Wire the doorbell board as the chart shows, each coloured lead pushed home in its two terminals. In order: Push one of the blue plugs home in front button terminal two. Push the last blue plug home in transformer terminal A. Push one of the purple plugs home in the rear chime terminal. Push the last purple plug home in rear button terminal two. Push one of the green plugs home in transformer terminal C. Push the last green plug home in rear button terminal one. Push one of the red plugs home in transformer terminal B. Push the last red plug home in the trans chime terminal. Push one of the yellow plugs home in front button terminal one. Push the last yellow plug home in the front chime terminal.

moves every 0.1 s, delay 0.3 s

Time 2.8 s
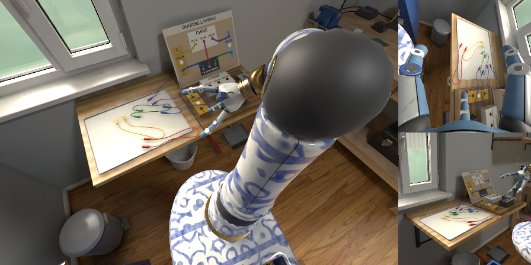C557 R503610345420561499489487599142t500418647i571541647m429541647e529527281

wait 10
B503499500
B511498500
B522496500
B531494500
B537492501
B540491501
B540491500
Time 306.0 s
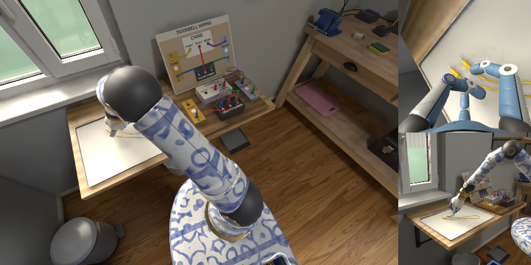C557 R405666370458584533567554448029t500528603i517510633m483510633e473556309

hold
hold
Rt500500501
hold
hold
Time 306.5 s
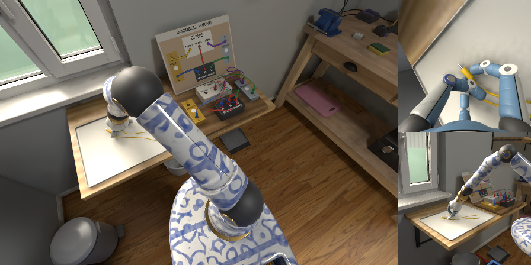C557 R403671372457584532567554449029t500528601i517510633m483509633e472559312

Ri491495502m509495502
hold
Ri490495500m510495500
Rt500500499i489494496m512494496
Ri487494495m513495495
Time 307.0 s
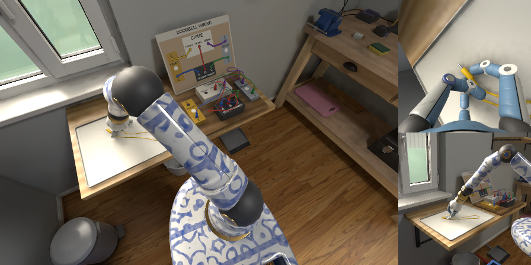C557 R403671372457584532567554449024t500528602i514508634m486507634e472559313

Ri487495494m513496494
Ri487498494m513498494
Rm513499493
Rt500500501i487499493
hold
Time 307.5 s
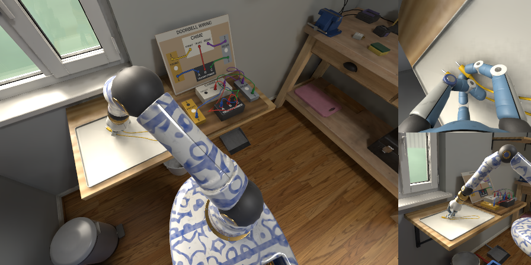C557 R403671372457584532567554449018t500528601i511502637m489502637e472559313

hold
R500497500
R500494500500499500500
R501488500501498500500e506493498
R504481501502497500500e510488497
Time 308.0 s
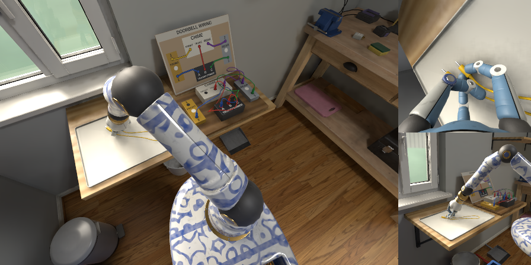C557 R403671372457584532567554449018t500528602i511502637m489502637e472559313

R512475503506491498500e519482499
R519471506511484496500
R525468508515479494500
R527467508517477492500
R528466508517478489500
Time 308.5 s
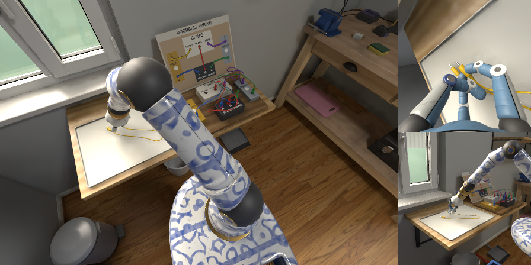C557 R408660373454582534575556465018t500529602i511502637m489502637e481551312

R528467508517479487500
R529468509518480485500
R531470510518481484500
R534478510517482482500
R539486512516484481500
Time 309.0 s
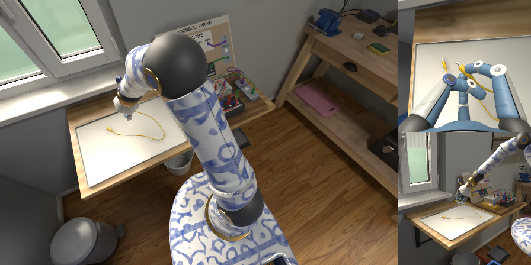C557 R423641378456579542590542516018t500528602i511502637m489502637e494540305

R543494513516485479500
R545499514515485478500
R546500515514486477500
R546501515514488476500
R545501514513489475500
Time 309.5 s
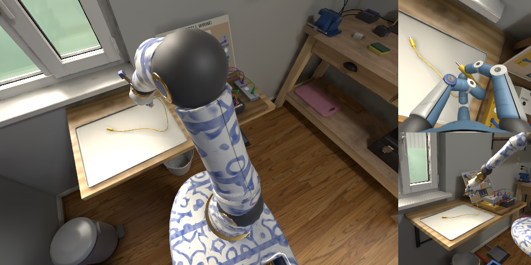C557 R445634385469578554586498551018t500529602i511502637m489502637e499535296

R545501514512489474500
R546502515511490473500
R545503514511492472500
R539507513510493471500
R532513511510493471500
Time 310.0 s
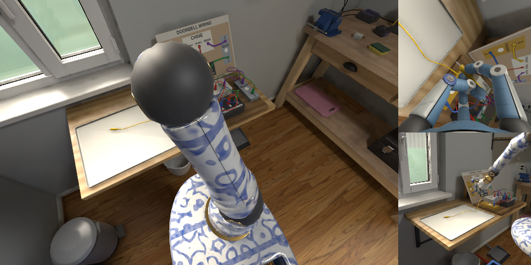C557 R470635393491573568560450562018t500528602i511502637m489502637e491536289

R523522508509494471500
R514527505508496472500
R508526503506498479500
R505523502504499487500
R503515501502499494500e482533496
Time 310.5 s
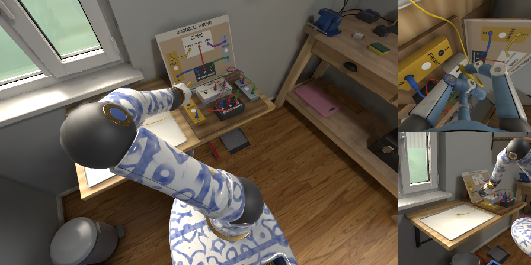C557 R487643398517559579516419557018t500529602i511502637m489502637e459561283

R500508500e492516498
Re497506499
R500501500
hold
hold
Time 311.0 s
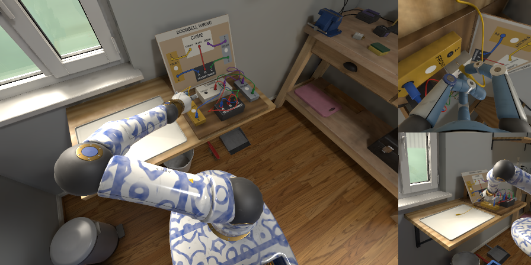C557 R488651398523554581505416554018t500528602i511502637m490502637e449577280

hold
hold
hold
hold
hold
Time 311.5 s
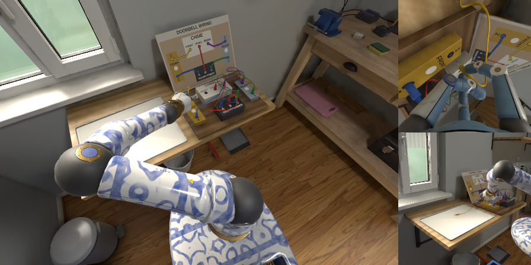C557 R488651398523554581505416554018t500529602i511502637m490502637e449577280

hold
hold
R497504498
R494508497
R495509498500501499500
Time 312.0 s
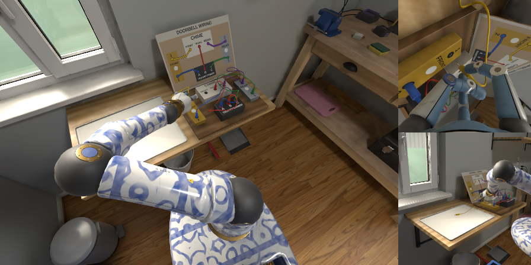C557 R488651398523554581505416554018t500528602i511502637m490502637e449577280

R499507500
R502504501500500500500
R503503502
R503502503
R503502503
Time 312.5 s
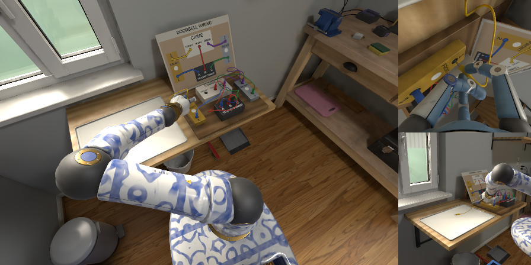C557 R486654398523554581505416554018t500529602i511502637m490502637e448580280

R502502501
R500502500
R499502499
R499503499
R499504498
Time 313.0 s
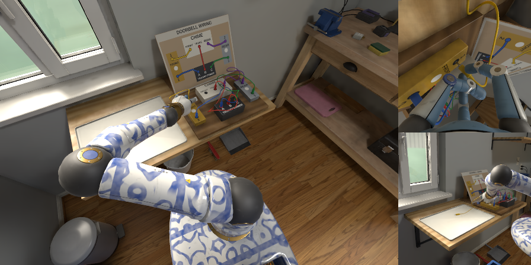C557 R487656399523554581505416554018t500528602i511503637m489502637e447582281

R499505499
hold
hold
R500500500
hold
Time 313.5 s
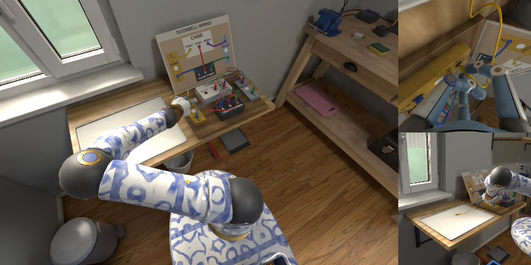C557 R487657398523554581505416554018t500529602i511503637m489503637e447584281

hold
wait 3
Rt500500498i508505498m492505498
Rt500500499i509507500m491507500
Ri509508500m492508500
Ri515510505m485511505
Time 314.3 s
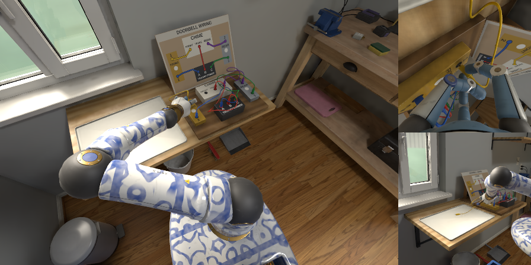C557 R487657398523554581505416554018t500528602i511503637m489502637e447583281

Rt500500501i509506506m491507506
Ri503502505m497503505
Rt500500501i499500504m501500504
Ri499500504m501500504
Ri501501504m499501504
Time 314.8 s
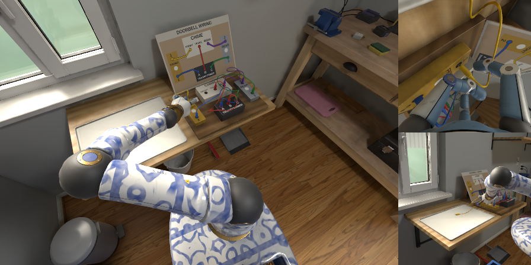C557 R487657398523554581505416554043t500529601i527514641m474515641e447583281

hold
hold
R500498496t500489512i509506497m490505497
R499496492t500463528i504503490m495502490
R498493492498500501500t500455528i500500487m500500487
R499492494495500502500i495497489m505497489
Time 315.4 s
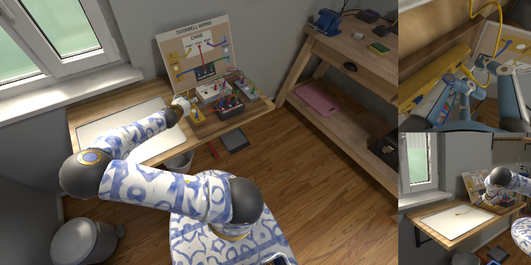C557 R487657398523554581505416554044t500527605i528516646m473516646e447583280

R500494497487501504500i492496495m508496495
R501497499480501505500i491495498m509495498
R501498503478501507500i490494499m510495499
R500496506478501507500t500504497i494496496m506497496
R500493508478500507500t500499500i499499500m501499500e585462553
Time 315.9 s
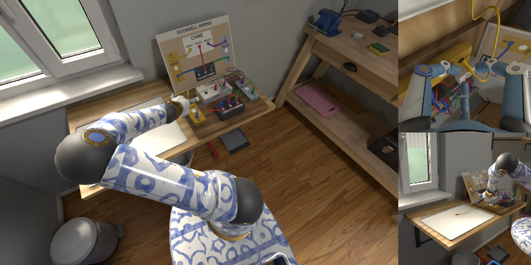C557 R487655394521568570510427568031t500482633i523513633m477513633e461560289

R501493508477501508500t500499499i498499499m502499499e569483544
R502501510470502510500t500504497i490494495m510494495e557502550
R502506513465501512500t500499501i499500501m500500501e546519557
R501507511470500512500t500501500i498499500m501499500
R500505506481500508500t500497503i504503504m496502504
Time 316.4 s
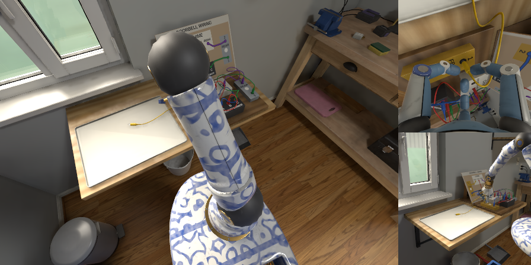C557 R487654398513593534520464591019t500483631i515508630m485509630e499543316

R500503501491501504500
hold
R500501500t500499500i501500500
hold
hold
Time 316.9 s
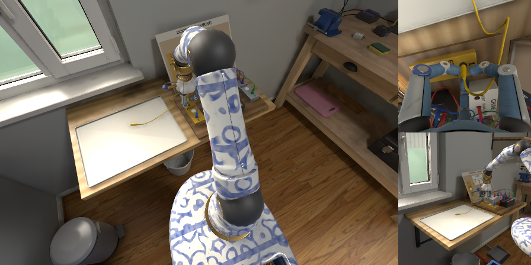C557 R487657399501600503523497597020t500482633i515509633m484509633e507551330

hold
R500501500t500503500i498499500m503499500
R501502500t500505500i496498500m504497500
Rt500505500m505497500
Rt500504500i496498500m505497500
R500500500t500504500i496498500m505497500
R500501500t500499500i496498500m502499500
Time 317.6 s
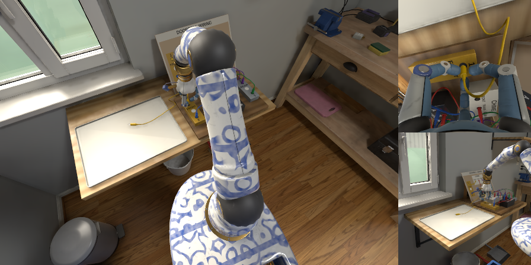C557 R488657400501600503523497597015t500485633i514508632m487508633e507552331

R500502499t500503498i496497497m505497496
R500503499t500511492i486492488m515491487
R500505499t500518486i479488479m522487478
R500506500t500519484i477487476m524486475
R500508500t500519485i477487477m524486476
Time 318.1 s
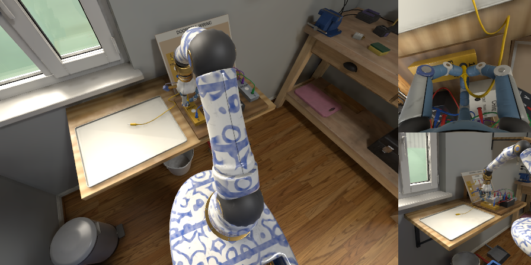C557 R488658399501600503523496597008t500487632i510506632m490505632e507552331

R500509500
R500508500
R500507500t500519485m524486475
hold
hold
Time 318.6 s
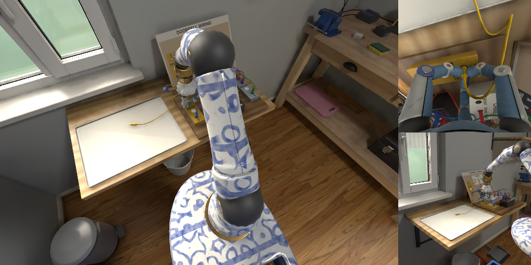C557 R487660399501600504523496597007t500488632i510506631m491506632e507552332

R500501501
hold
hold
hold
R500500500
hold
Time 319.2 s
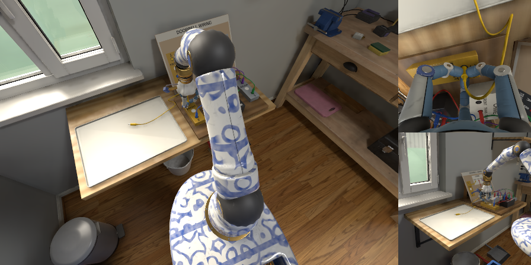C557 R488659399501600503523497597007t500488632i510506631m491506632e507552331

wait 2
R500501500m524486476
R500504501t500512490i483490485m517490484
R500506501t500501497i497498496m503498495
Rt500493501i506503501m494503501
R500506500t500493502i507504502m492505502
Rt500493503i508505503m491505503
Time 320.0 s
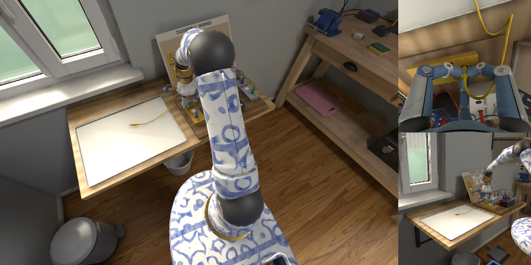C557 R487660400501600504523496597007t500488631i510506631m491505631e507552332

Rt500497501i504503502m495503502
Ri501501501m499501500
R500499500t500501500
R500498500
R500496500m501499500
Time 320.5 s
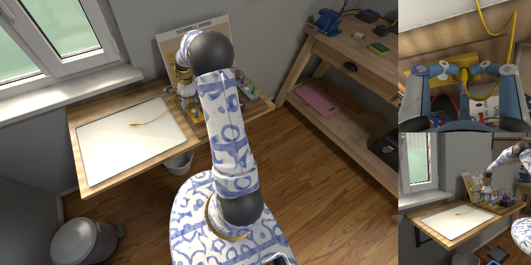C557 R488661399501600503523497597024t500480633i517510633m482510633e507553332

R500494500
R500491500
R500483500
R500476500
R498471499502501501500
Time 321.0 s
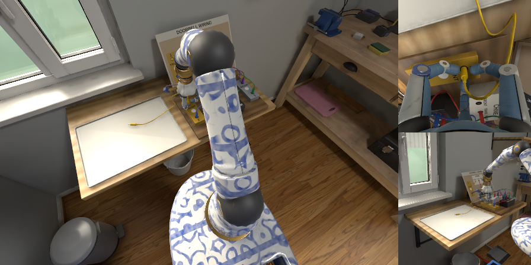C557 R488659399501600503523497597022t500481633i517510633m483510633e507552331

R494468497506503502500
R488469493512508506500
R482472489517513510500
R477475487520517514500
R473480486520519516500
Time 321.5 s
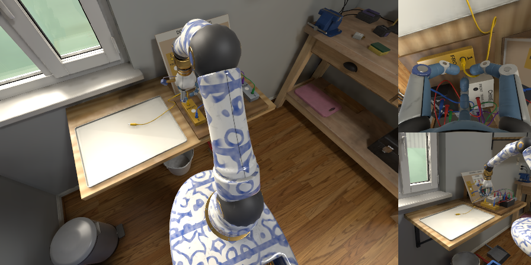C557 R486645399498599510527491596022t500481633i517510633m484509633e509543321

R468488485517519519500
R465495484512519522500
R463499484506520524500
R462502484500520525500
R464506485493519524500
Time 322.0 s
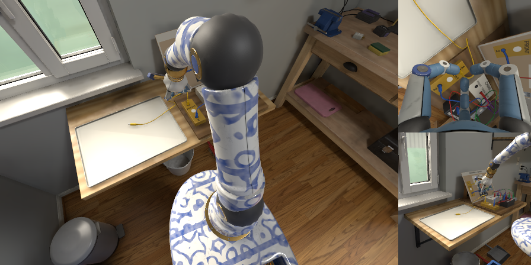C557 R471634392480587545561475575022t500481633i517510633m484509633e510533301

R467511486487517523500
R470517488481514521500
R473522490477512518500
R473524491474511515500
R473525491472510512500
